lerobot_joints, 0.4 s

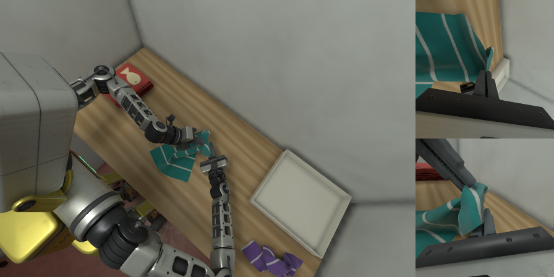R joints 23 70 -54 111 6 13 -151, 459 -189 865, 64 74 -21, 75 -54 39, 2. L joints 79 7 -91 106 -145 64 154, 430 -160 926, 54 -54 -64, 46 -45 77, 2. Torso joints 363. Base. Camera 216 -298 1653, 31 17 -94, 64 -77 8
{"right_j1.pos": 22.6, "right_j2.pos": 70.1, "right_j3.pos": -53.9, "right_j4.pos": 110.6, "right_j5.pos": 5.6, "right_j6.pos": 12.6, "right_j7.pos": -151.3, "right_grip.pos": 2, "left_j1.pos": 78.5, "left_j2.pos": 7.4, "left_j3.pos": -90.7, "left_j4.pos": 106.3, "left_j5.pos": -145.4, "left_j6.pos": 63.8, "left_j7.pos": 154.5, "left_grip.pos": 2, "t1.pos": 363.5, "forward.pos": 0.0, "left.pos": 0.0, "turn_left.pos": 0.0}

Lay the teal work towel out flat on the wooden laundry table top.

{"right_j1.pos": 19.0, "right_j2.pos": 69.4, "right_j3.pos": -47.4, "right_j4.pos": 109.7, "right_j5.pos": -8.9, "right_j6.pos": 14.0, "right_j7.pos": -152.3, "right_grip.pos": 3, "left_j1.pos": 78.5, "left_j2.pos": 7.4, "left_j3.pos": -90.8, "left_j4.pos": 106.3, "left_j5.pos": -145.5, "left_j6.pos": 63.8, "left_j7.pos": 154.5, "left_grip.pos": 3, "t1.pos": 364.0, "forward.pos": 0.0, "left.pos": 0.0, "turn_left.pos": 0.0}
